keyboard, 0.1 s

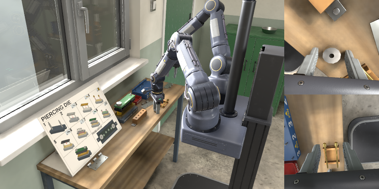R 202 690 1596, 0 100 0, 89 0 -46, 40. L 99 847 1409, 0 100 0, -27 0 96, 48. Base. Camera 862, 0 46 89, 100 -1 0

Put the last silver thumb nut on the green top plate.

L> x40
